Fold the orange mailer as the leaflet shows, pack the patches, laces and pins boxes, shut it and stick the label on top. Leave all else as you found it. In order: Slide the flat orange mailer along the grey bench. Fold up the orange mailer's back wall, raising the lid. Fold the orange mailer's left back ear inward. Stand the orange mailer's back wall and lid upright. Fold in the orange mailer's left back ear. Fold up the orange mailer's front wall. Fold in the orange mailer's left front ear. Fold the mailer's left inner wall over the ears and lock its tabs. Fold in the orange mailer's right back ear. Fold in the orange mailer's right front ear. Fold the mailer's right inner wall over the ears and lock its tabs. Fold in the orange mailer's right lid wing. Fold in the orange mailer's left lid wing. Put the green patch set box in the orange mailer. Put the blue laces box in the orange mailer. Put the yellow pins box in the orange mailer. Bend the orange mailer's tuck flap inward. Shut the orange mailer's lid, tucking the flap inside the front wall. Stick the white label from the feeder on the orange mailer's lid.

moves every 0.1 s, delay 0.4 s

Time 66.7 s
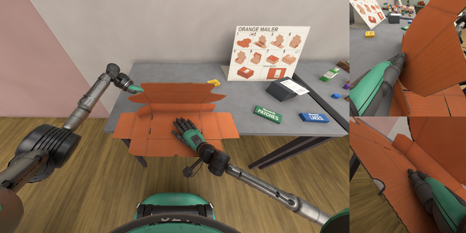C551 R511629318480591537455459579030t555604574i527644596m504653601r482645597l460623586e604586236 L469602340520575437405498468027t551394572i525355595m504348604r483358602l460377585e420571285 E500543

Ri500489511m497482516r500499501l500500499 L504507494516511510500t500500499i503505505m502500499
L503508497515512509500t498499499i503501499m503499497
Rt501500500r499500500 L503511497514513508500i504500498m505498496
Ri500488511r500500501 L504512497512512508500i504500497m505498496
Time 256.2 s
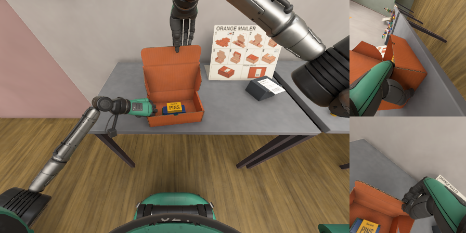C552 R501541363500600507496493600000t515538624i522550625m505553624r487554622l472552610e574528302 L469611342510588547401513498004t515465623i520446625m504446625r487446622l472445610e406589249 E500543

R501502496519501500500
R500503494519501500500 L499512503
R500504493519501500500
R499505492519501500500
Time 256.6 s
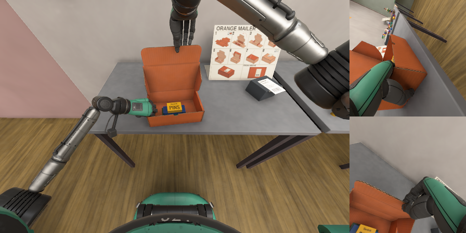C552 R501541363500598518497482598000t515538624i519550625m504553625r488554622l471552610e577530301 L470611342510587547401512498004t515465623i520446625m504446625r487446622l472445610e406589249 E500543

R499506492519501500500e509507496
R499507492519501500500e509507496
R499508494519500500500t504521492i501486494m500493497r501493497e507509496
R499510496519500499500e505511496
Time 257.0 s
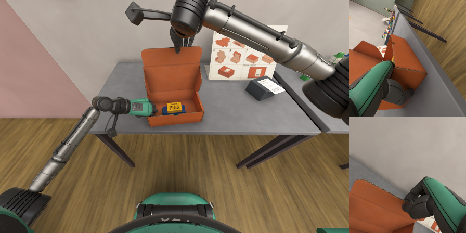C552 R501542361499590544498456590000t514539624i518551625m504553625r487556622l473549609e583534299 L469611343510587547401512498004t515465623i520446625m504446625r487446622l472445610e406589249 E500543

R499512497519501499500e503511497
R499514498519501500500
R498517500518501500500
R498521503517500499500t505519493m501492496r501491496
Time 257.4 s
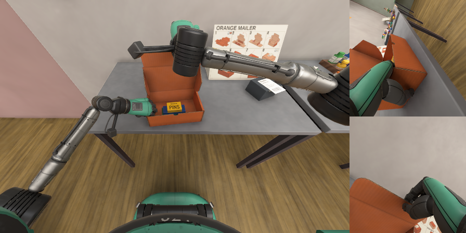C552 R501543357498574567499433574000t514540624i518552626m504554626r487557623l473549609e587537297 L469611342510587547401512498004t515465623i520446625m504446625r487446622l472445610e406589249 E500543

R498525505514500499500
R497528507509500499500e495512500
R497529508504501499500e494510501
R497528509501501500500e494510501
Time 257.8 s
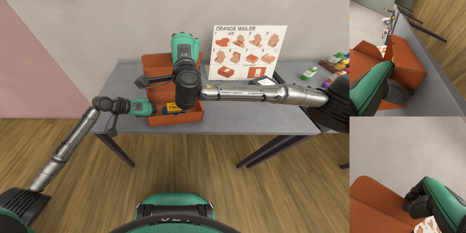C551 R502545356498553585500415553000t514541623i519553626m503555626r487558623l473549609e588542296 L469611343510587548401512498004t515465623i520446625m504446625r487446622l472445610e406589250 E500543

R498526510501500500500i501483493m501492496r501496498
R498523510
R498519509500500499500t503521491i500484493r500499500
R498514507i499486495r500501500
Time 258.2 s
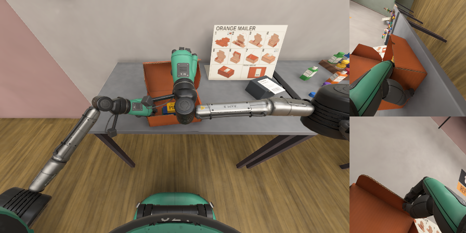C552 R501552356498539592499408539000t514541624i519553626m504554626r487555622l473549609e587546295 L469611343510587548401512498004t515465623i520446625m504446625r487446622l472445610e406589249 E500543

hold
Rr500499500
hold
hold
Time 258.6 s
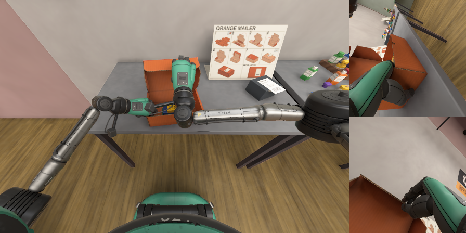C552 R501559358498535593499406535000t516538625i521553626m504554625r488552621l473549609e586550294 L469611343510587548401512498004t515465623i520446625m504446625r487446622l472445610e405589249 E500543

hold
hold
hold
hold
hold
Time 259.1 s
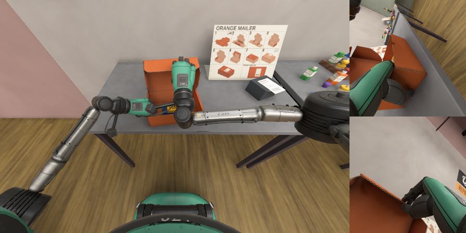C552 R502559359498535594499406535001t516537625i522552626m504554625r488552621l473549609e586550294 L469611343510587548401512498004t515465623i520446625m504446625r487446622l472445610e405589249 E500543

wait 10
Ri498486494m500493497r500499500
hold
hold
R498500501490501500500t501512496i499493498m500497499
R498493498482501500500t500499500i499500500m501500500r500501500
R497488495479500500500i500501500m500501500l500501500e504485502
R498485495480500499500t500499500i500502501m500502500r500502500l500502500
R499483494482500499500t500500499i501507502m500503500r500503500l500503500
R499482493484500500500t500499500i501506501m500503500r500503500l500504500 Lt502484495i500509497m500504498r500503499l500502499
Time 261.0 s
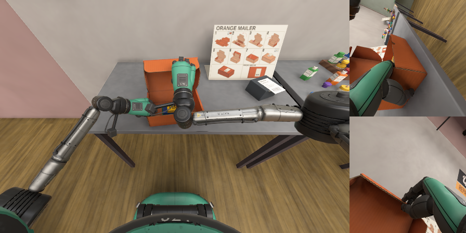C552 R502559359498535594499406535001t516537625i522553626m504554625r488551621l473549609e586550294 L469611343510587548401512498004t515465623i520446625m504446625r487446622l472445610e405589249 E500543

R499482488486500500500t500493500i499506498m500508500r500505500l499511500 L499509501t501494499i500503499m500502500r500501500l500501500
R499481484488500500500t500489500i499506498m500512500r500512500l499518500 L499506500t500501500i500499500m500499500r500499500l500499500
R499484489487500500500i499512499m500511500r500510500e497487504 L499502499t500501500m500499500
R499486498485500500500r500510500l500509500e496486504 L499498497t500501500i500498500m500498500r500498500l500498500
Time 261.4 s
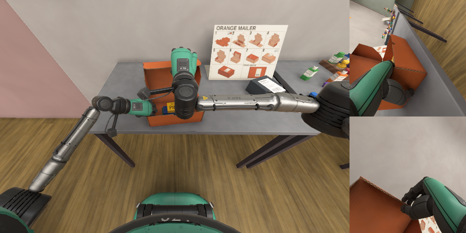C552 R501553354499560580499420560006t516535625i522556627m504556626r488554621l474551609e588544295 L469611343510587547401512498004t515465623i520446625m504446625r487446622l472445610e406589249 E500543

R500489508482500500500i500505500l500505500 Lt500502500i500498500m500498500r500498500l500498500
R500491513481500500500t499500500 L500498499t501505500i500493500m500493500r500493500l500494500
R500493516481500500500 Lt500511500i500488499m500488499r501490499l501487500
R500493517481500500500 L500499500t500515501i500484500m500485500r501486499l501483500
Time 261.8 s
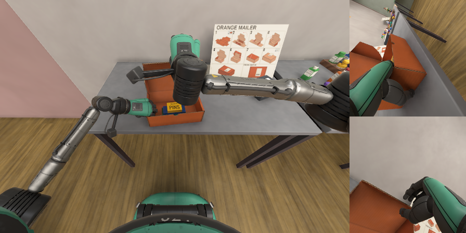C552 R501547348499572569499431572023t516527625i521563626m504566626r488563621l473566609e588539295 L469611342510588547401512497007t515467624i520445626m504445626r487445622l472444610e405588248 E500543

R500493517481500500500 L500494497t500513500i500485500m500486500r500484500l500488500
R500494518482500500500t500499500i500501500m500501500r500502501l500501500 L500487494t500507500m500490500l500490499
R500498524486500500500t500495500i500505500m500504500r500505501l500504500 L500478490t500502500l500494499e497498498
R500502530490500500500m500504500r500505500 L500472487i501499500
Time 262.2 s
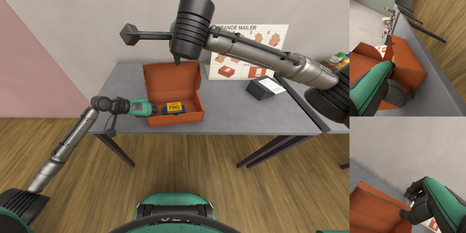C552 R501543350499587549499451587031t515524625i521570626m504570626r488570621l473573609e584535297 L469610341510588546401512497016t515471624i520439626m504439625r487440622l472439610e405588248 E500543

R501504529 L501468485
R501505522 L499468485
R500504512 L490472489
R500502504 L479477493
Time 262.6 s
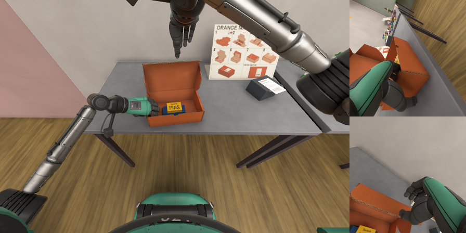C552 R501541358500597522498478597034t515522625i521571626m504572626r488572622l473574609e578532300 L469605339510588546401512497047t515485624i520422625m504422625r487422622l472421609e404588247 E500543

Re502497500 L463484499
R500500500500500500500 L452490504
L446494506e486490488
L449493506e490491490
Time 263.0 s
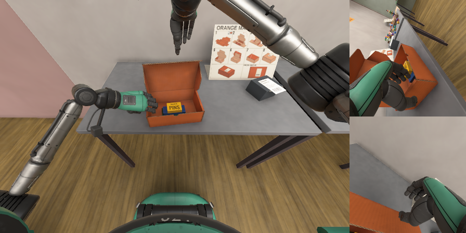C552 R501543367500598518498482598040t515519625i521575626m504574626r488575621l473577609e574532301 L468593333510588547401512497047t515484624i521422625m504422625r487422622l472420609e401585247 E500543

L468495503e494494495
L488499501
L499501500
hold
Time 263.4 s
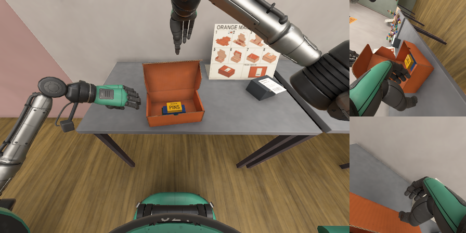C552 R501543368500598518498482598040t515519625i521575626m504574626r488575621l473577609e575531301 L450587334510588547401513497047t515484624i521422625m504422625r487422622l472420609e394580243 E500543

R499501499500499500500t500499500i500501500m500501500r500501500l500501500 L500500503499500501500t500502500i500497500m500498500r500497500l500497500
R497507497499495500500t500496500i500504500m500504500r500504500l500505500 L498504520493497502500t500508500i500492500m500492500r500492500l500492500
R495515495497492500500t500499500i500501500m500501500r500501500l500501500 L496509539487494503500t500510500i500490500m500490500r500490500l500490500
R495519492497492500500t500498500i500501500m500501500r500501500l500501500 L495512550484493504500
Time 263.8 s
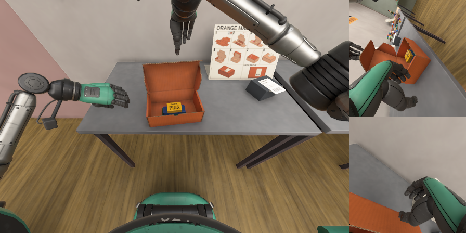C552 R501543368500598518498482598040t515519625i521575626m504574626r488575621l473577609e575531301 L442586334510588546401513497047t515484624i521422625m504422625r487422622l472420609e393579241 E500543

R497518486498494500500i500501500m500501500r500501500l500501500 L496512551483493504500
R499515479499496500500t501497500i500502500m500503500r500502500l500503500 L496511548484493504500
R502514475r500502500 L499509543486494504500
R503516476495500500500 L514508533492496503500
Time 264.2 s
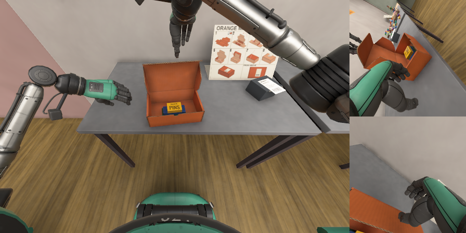C552 R500544367499598517494483598045t514517625i521577626m504577626r488578621l473580609e576533301 L441588340508591541401511494058t515489625i521417626m504417625r487416622l472414609e394577251 E500543

R503519479491500499500t501497500i500502500m500501500r500502500l500501500 L531508525
R502521481490500499500t501493500i500504500m500503500r500504500l500503500 L544509522
R502522481491500499500t501493499 L548509522
R502523482t501493499 L550508520
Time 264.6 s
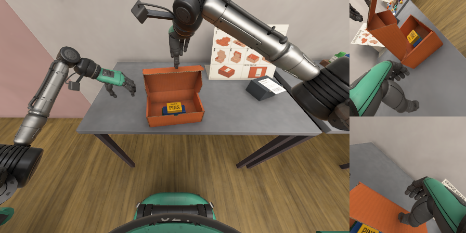C552 R499552359498599515486485598048t514516625i521578626m504579626r488579621l473582609e580537299 L439593360499599516402502483068t515494625i521412626m504412625r487412622l472409609e403570273 E500543

R502524483t500495499i500502499m500502499r500502500l500502500e509509495 L549508517
R502525485t500493500i500504500m500505500r500504500 L548506513
R502527487t500496500i500503500m500503500r500502500l500503500 L546505509
R502527488505500500500t500497500m500502500r500502500l500500501 L545504506
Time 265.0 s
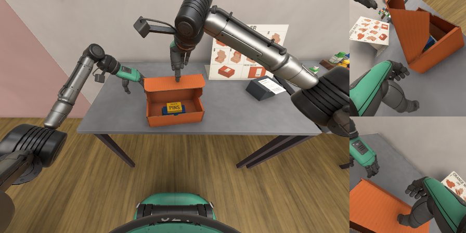C552 R501559351499600504486496599054t515512625i521581626m504581626r488582621l473584609e581541298 L452596369498599513402500481068t515494625i521412626m504412625r487412622l472409609e415568284 E500543

R501524488509500501500l500501500 L545505504
R501515492508500501500t499501501 L545504504
R500506497t499503501 L542504503
R500502500502500500500t500504501 L527502502
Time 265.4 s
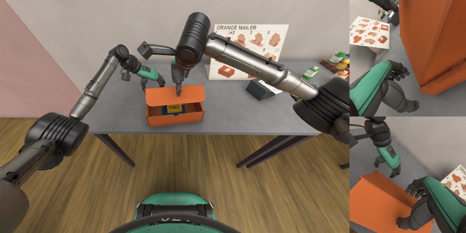C552 R501569345500600501486499599065t516505624i521585625m504585625r487586621l473587609e585545295 L472599376498599513402500481068t515494625i521412626m504412625r487412622l472409609e427566290 E500543

Rt500505500
Rt500506500
hold
Rt500505500 L500500500
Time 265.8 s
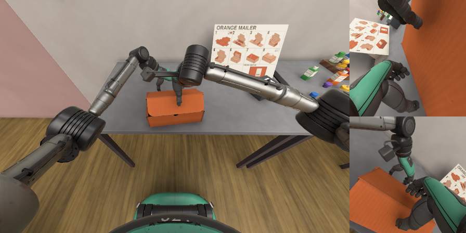C552 R502577341498599510486490599068t515502624i522586626m504586625r487587621l473588609e588549293 L492601378497599513402500481068t515494625i521412626m504412625r487412622l472409609e438564293 E500543

hold
L501500498
L501500494
Rt500504500i499499500m500499500r500495500l500496500 L501500491
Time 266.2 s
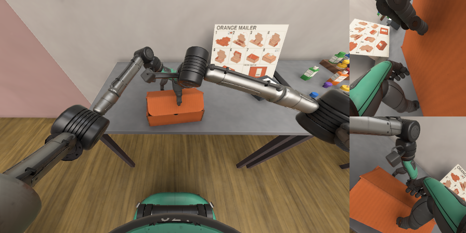C552 R502577341498599511486489598065t515506624i522586626m504586625r487587621l473588609e589549293 L495601378498599514402500481068t515494625i521412626m504412625r487412622l472409609e440564294 E500543

R500503501t500509500i499496500m500498500r500494500l500494500 L500500492
R500505501502500500500 L500500495
R500506500505500501500t501508500i500496500m500498500r500497500l499497500
R500504500508500501500m500498500r500498500
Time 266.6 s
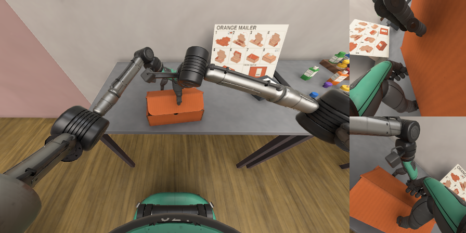C552 R502577341498599511486489598063t515508624i522586626m504586625r487587621l473588609e589549293 L495601377498599514402500481068t515494625i521412626m504411625r487412622l472409609e440565293 E500543

R500505500510500501500 Lt502500500i501501500
R500505500511500501500
R500506500511500501500
R500505500511500501500
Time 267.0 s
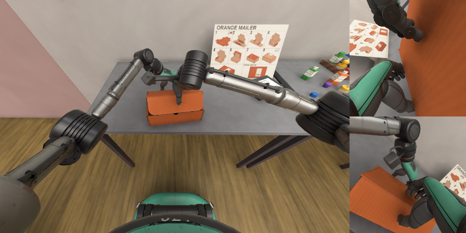C552 R502578341498599513486486598056t515511624i521581626m504584625r487581621l473582609e589550292 L495601375497599514402500481068t514494624i520411625m504412625r487412622l472409609e438567292 E500543

R500505501511500501500e505504495 Lt503501500
R501505502511500501500e505503496
R501505502510500502500
R500506501509500501500t500506500
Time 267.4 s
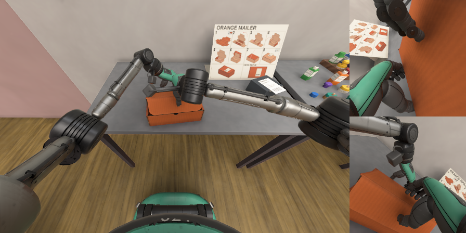C552 R502580341497597525487474596055t515512624i521580626m504583625r487579621l472581609e591552290 L495601375497599513402500481067t514494624i520412625m504412625r487412622l472409609e438567292 E500543

R500506500508500501500 Lt503501500i502500500
R501507499508500501500
R501509498508501501500 Lt504501500
R501509497508501501500
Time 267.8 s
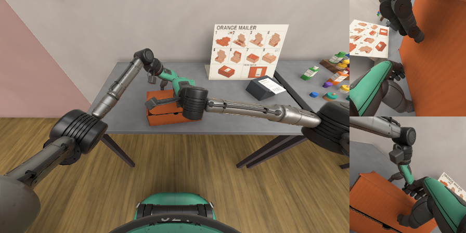C552 R502581342494591540487459591055t515512624i521580626m504583625r487579621l472581609e593554288 L495601375497599513402500481068t514494624i520412625m504412625r487412622l472409609e438567292 E500543

R501510497507500501500 Li502501500
R501509498506500501500 Lt503502500
R501510497505500500500
R500507498505500500500
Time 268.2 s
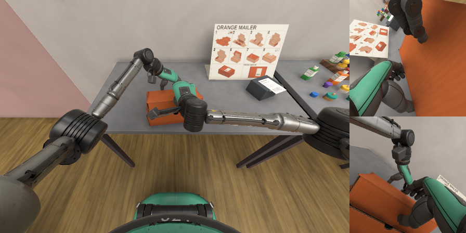C552 R502583341493587549488450586055t515511624i521580626m504583625r487579621l472581609e594557286 L495601375497599513402500481068t515494624i521412625m504412625r487412622l472409609e438567292 E500543

hold
R500502501 Li501500500
Li501499500
hold
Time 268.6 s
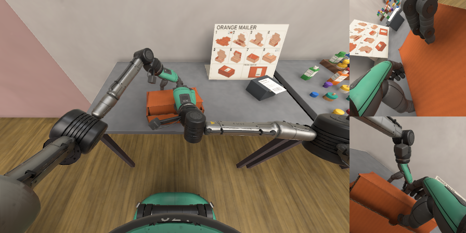C552 R502587340492582556489443582054t515513624i521580626m504583625r487579621l472581609e594560285 L495601375497599513402500481068t515495624i521413625m504411625r487412622l472409609e438567292 E500543

hold
Lt502501500
hold
Li501499501
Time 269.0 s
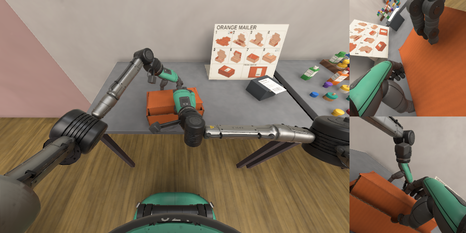C552 R502588339492581558489442580053t515513624i521580626m504583625r487579621l472581609e595561284 L495601375498599513402500481069t515495624i521411626m504412625r487412622l472409609e438567292 E500543

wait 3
Lt500496500i500499500m500501500
Lt500490500i500502500m501503500
Lt501486500i500505500m501504500
R501500501499500500500 Lt501490500i500506500
R501499500492500499500t500503500l500501500e500493503 Lt501498500m500501500
R501499498485500498500t500499500i500502500m500501500r500503500l500503500 Lt501504500i501502500m500499500
R500500496482500498500t500496500i500504500m500502500r500505500l501503500 Lt501506500m500498500
R500502495481500498500t500496500r500505500l501503500 Lt500506500i501499500
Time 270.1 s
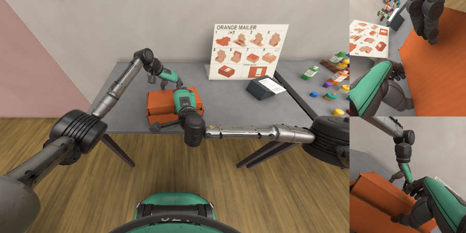C552 R502588339492581558489442580053t515513624i521580626m504583625r487579621l472581609e595561284 L495601375498599513402500481059t514487624i520412626m504414625r487412622l472409609e438567292 E500543

R500504495480500498500l500502500 Lt500505500
R501508496480500498500l499502500e495493507 Lm500499500
R500513496482500498500 Lt500503500i500499500
R500515497485500498500l500501500 Lt500504500i500498499m500499500
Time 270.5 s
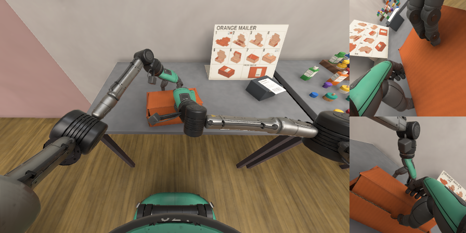C552 R502589338494591540488459591057t515511624i521583626m504584625r487583621l473584609e594558286 L495602375498599513402500481058t515488624i521415626m504414625r487412622l472409609e438567292 E500543

R500510498491500499500m500497500 Li500498499
Li501498500
R500500500501500500500m500497500
R500500500m500496500
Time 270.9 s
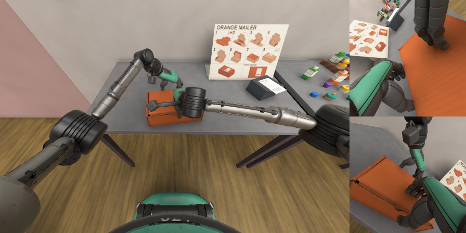C552 R503593335498599515487485598061t515509624i521584626m504586625r487585621l472587609e592556288 L495601375498599513402500481064t515492624i521414626m504413625r487412622l472409609e438567292 E500543

Li500501500
hold
hold
R501501499499500500500
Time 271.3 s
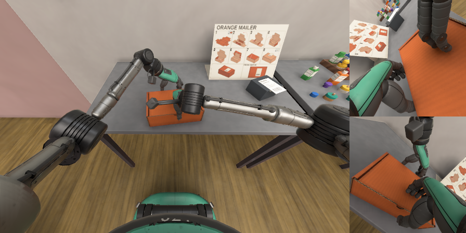C552 R502594335498599511486489598060t515509624i521584626m504585625r487585621l473587609e591556288 L495601375498599514402500481068t515494624i521411625m504413625r487412622l472409609e438567292 E500543

R501502498
R501503497498500500500
R501503497498500499500
R501503497
hold
R501503499498500500500m501497501
hold
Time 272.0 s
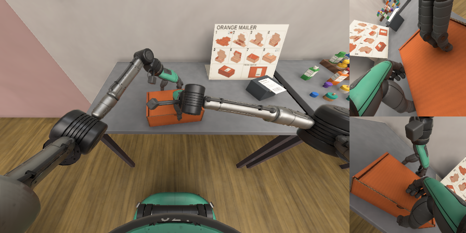C552 R503594334498599511486489598060t515509624i521585626m504585625r487585621l473587609e592556288 L495601375498599514402500481068t515495624i521412625m504413625r487412622l472409609e438567292 E500543

hold
R500493499 L499493505
R500482499 L498483508
R500477500m499499500 L498467506
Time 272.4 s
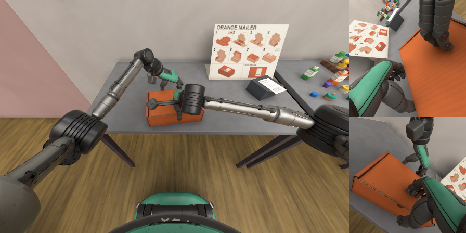C552 R503594334499599510486490598061t515509624i521585625m504585625r487585621l473587609e592556288 L495601375498599514402500481068t515495624i521412625m504413625r487412622l472409609e438567292 E500543

R500482499m499501500 L495457499
R500490499m499502499 L484460490
L471472482
L461484474
